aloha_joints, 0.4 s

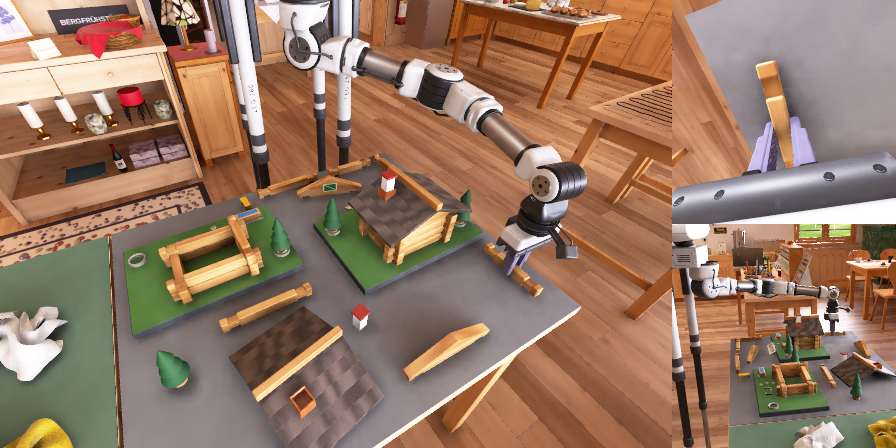R joints -50 81 91 53 96 83 -8, 856 261 818, 1 0 -100, 8 -100 0, 17. Torso joints 661. Base. Camera 1160 -268 1372, -69 26 -67, 35 94 0
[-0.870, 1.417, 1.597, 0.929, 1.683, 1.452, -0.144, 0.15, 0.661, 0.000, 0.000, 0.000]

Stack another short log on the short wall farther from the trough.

[-0.889, 1.522, 1.550, 0.977, 1.626, 1.556, -0.166, 0.00, 0.661, 0.000, 0.000, 0.000]
